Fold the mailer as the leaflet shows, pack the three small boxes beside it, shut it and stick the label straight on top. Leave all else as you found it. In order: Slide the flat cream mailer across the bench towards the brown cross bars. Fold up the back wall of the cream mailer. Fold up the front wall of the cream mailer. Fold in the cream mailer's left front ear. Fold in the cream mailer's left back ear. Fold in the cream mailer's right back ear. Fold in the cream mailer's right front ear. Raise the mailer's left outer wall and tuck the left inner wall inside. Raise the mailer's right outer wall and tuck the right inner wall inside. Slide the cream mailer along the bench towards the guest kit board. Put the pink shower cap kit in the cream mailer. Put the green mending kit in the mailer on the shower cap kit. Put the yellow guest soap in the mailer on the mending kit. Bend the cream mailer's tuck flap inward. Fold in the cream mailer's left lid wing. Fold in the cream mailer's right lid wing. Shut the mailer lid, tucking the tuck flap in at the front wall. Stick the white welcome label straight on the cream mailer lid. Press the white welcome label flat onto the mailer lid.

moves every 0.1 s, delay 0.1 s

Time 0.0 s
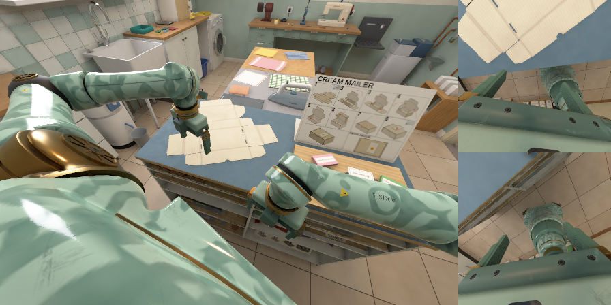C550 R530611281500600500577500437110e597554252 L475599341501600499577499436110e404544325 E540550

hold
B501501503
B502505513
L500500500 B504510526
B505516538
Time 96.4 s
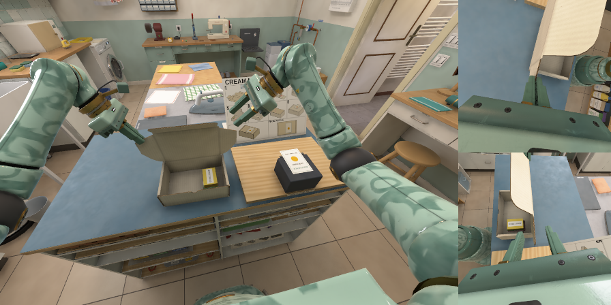C546 R508569355435576498475481595044e580570310 L436582342543590507521497402002e400565274 E488546

R500520505489505482500e482481509
R488529499495503490500
R481533495
R485523495
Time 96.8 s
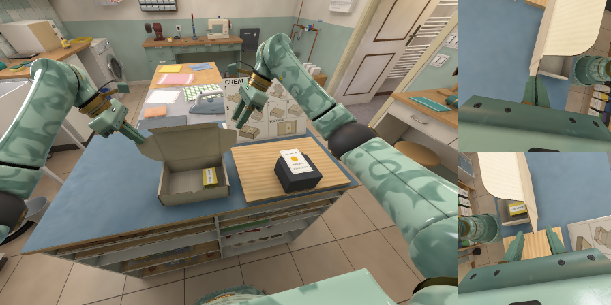C546 R508578358457590488480503598044e574560315 L436582342543590507521497402002e400565274 E488546

hold
hold
hold
R500500500500500500494
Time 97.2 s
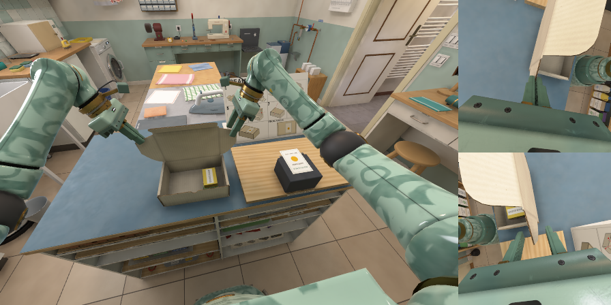C546 R504583356458590488480503598044e572564314 L436582342543590507521497402002e400565274 E488546

hold
R500499499500500500494
R500499499
R500499499500500500494
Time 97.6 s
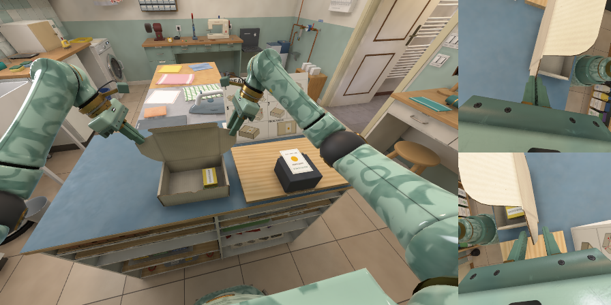C546 R504584357458590488480503598032e572564314 L436582342543590507521497402002e400565274 E488546

R500500500
R500500500500500500494
hold
R500499499500500500494
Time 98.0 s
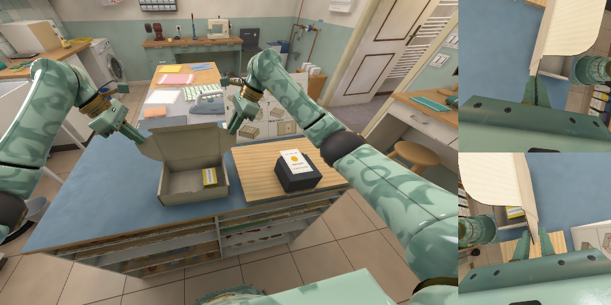C546 R504584357458590488480503598020e572564314 L436582342543590507521497402002e400565274 E488546

hold
R500499500500500500495
R500500500
R500500500500500500497
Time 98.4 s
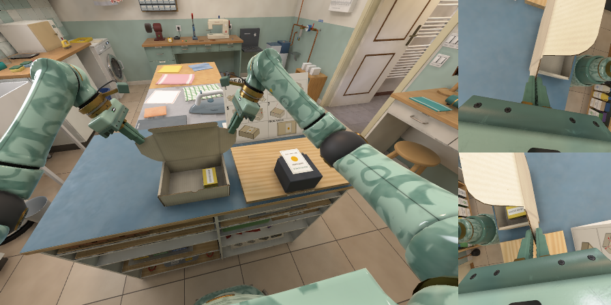C546 R504583356458590488480503598008e572564314 L436582342543590507521497402002e400565274 E488546

hold
R500500499500502500497 L501501499499499500500
R500500496501512500500 L502501497500488500500e497510493
R500500493502524500500 L504501495502476501500
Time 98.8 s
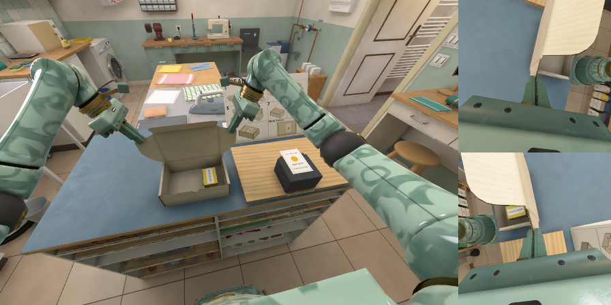C546 R504584357458590489481503598002e572564314 L436582342543590507522497402002e400565274 E488546

R499500491502530501504 L505501493503470501500
R498500492502531501500e514511493 L506501494502469501500
R497500493501532501500e509508495 L506501496501468500500
R496500493501532501500e506504497 L507501496501468500500
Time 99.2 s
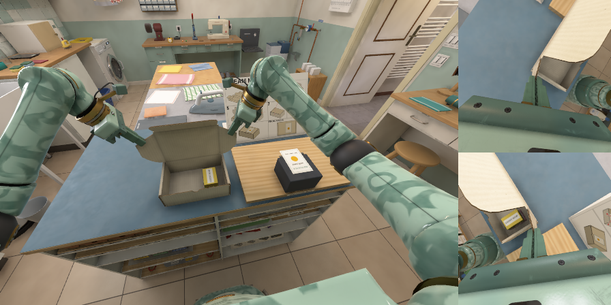C546 R504583354457590509519499598002e579569311 L437582340536590526557501418002e396570268 E488546

R495500493502531501500e503501498 L507502496502468500500
R494501494502531502500e499500500 L508502496503468500500e500505496
R494501494503532503500e496499501 L508503496504469499500e502504499
R494502493504531503500 L508503496504469499500e502503501
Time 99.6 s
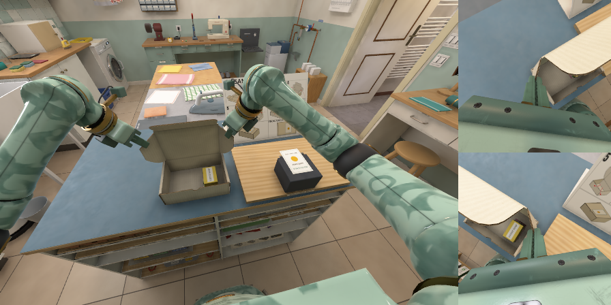C546 R502584351464589530560498580002e581570310 L440582339520588542587503451002e394572265 E488546

R494503492506530504500 L508504496506469498500
R494504491508530505500 L508506495509470498500
R495506489511529507500 L509508492513472499500
R496508487514526508500 L508510489516475499500
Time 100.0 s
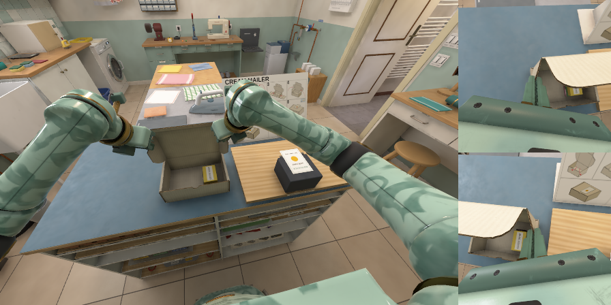C546 R499585347477583550589497546002e577570311 L444583336502583555600503492002e395574265 E488546

R500513484520519509500 L506515485522481500500
R502517481525513509500 L504520481526487502500
R505521479528507508500 L503523479529492504500
R506523481529504507500 L501525481529495505500e489517462
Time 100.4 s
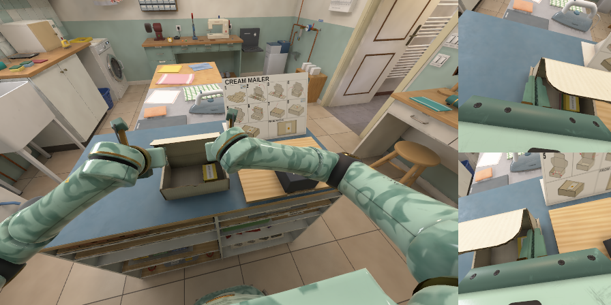C546 R498590340484563576598501520002e575578307 L448589330485562577598500519002e397584258 E488546

R506525484530502507500 L500526483529498506500e488510466
R505525487529501506512 L499526485527499506500e492509473
R504517492519501504500 L499518490517499503500
L498508496506499501500
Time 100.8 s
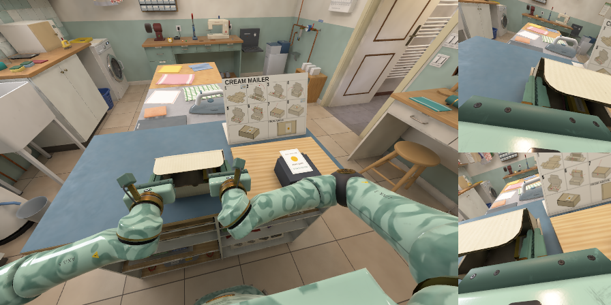C546 R499600333481526595598502519002e579586301 L450599323480524595598498521002e393590245 E488546

hold
R501500497
R504497482
R507494469e502514486
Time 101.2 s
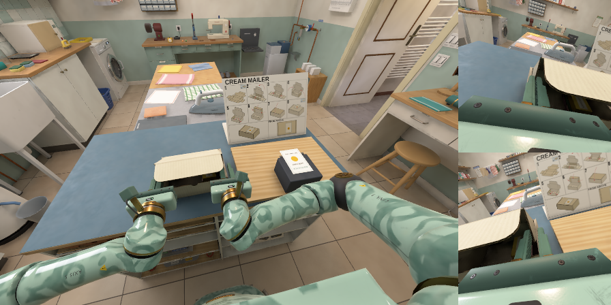C546 R500601332482519597598503518014e580587299 L449601322479519596598498522002e393590243 E488546

R511494475e506509490
R515497490
R528497505499500497500
R540496513497499492500e541474505
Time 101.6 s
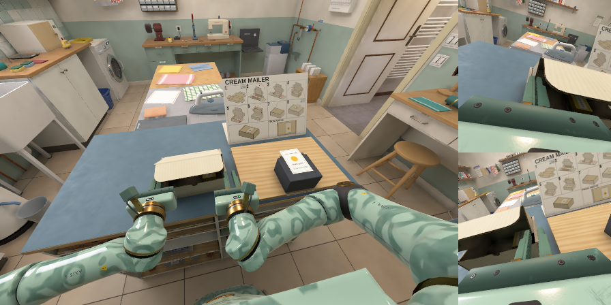C546 R505600324482519596598503518014e583591296 L449601323479519596598498522002e393591243 E488546

R541501520492498481500e539465510
R534509524487498471540e527464512
R527513525485497466540e516467512
R524514524483496466539e509469513
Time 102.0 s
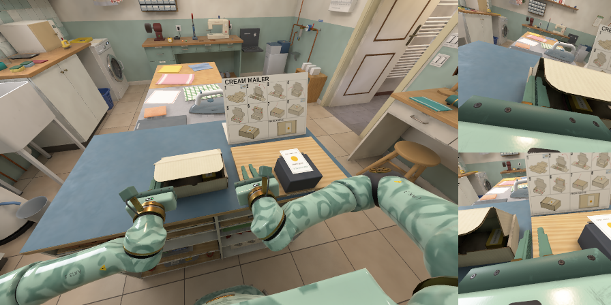C546 R520601331486533593596480521016e597578299 L449601322479519596598498522002e393591243 E488546

R520515522481494467500e503471513
R516515519479493468540e497474514
R512514516477492470540e492476514
R509511512475491472515
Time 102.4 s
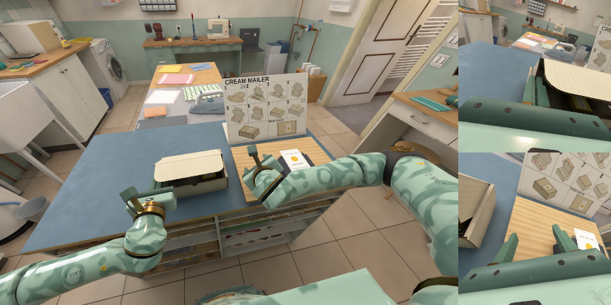C546 R528607340501559581574446539085e599566304 L449601322479519596598498522002e393591243 E488546

R505507508473489476500
R501503504471487479500
R496498500470485482500
R490493495468484486500
